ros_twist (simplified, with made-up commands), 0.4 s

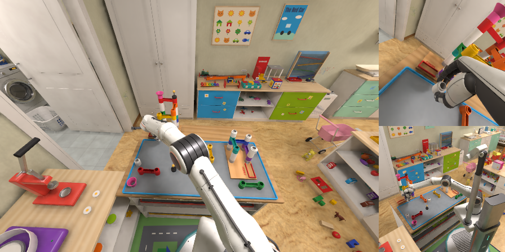R 593 636 889, 1 0 -100, 96 29 1, 30, tips 21 41 176, 33 93 178, 9 92 178, -14 59 81, -31 59 73. Base. Camera 21 187 1633, 70 24 -68, 32 -95 0

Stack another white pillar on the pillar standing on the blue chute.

twist: {linear: {x: 0.005, y: -0.018, z: 0.225}, angular: {x: 0.00, y: 0.02, z: 0.00}}
gripper: {position: 0.015}
thumb: {thumb_x: 0.000, thumb_y: 0.000, thumb_z: 0.000}
index: {index_x: 0.000, index_y: 0.000, index_z: 0.000}
middle: {middle_x: 0.000, middle_y: 0.000, middle_z: 0.000}
ring: {ring_x: 0.001, ring_y: 0.004, ring_z: -0.005}
little: {little_x: -0.001, little_y: 0.001, little_z: -0.003}
cmd_vel: {linear: {x: 0.000, y: 0.000}, angular: {z: 0.000}}
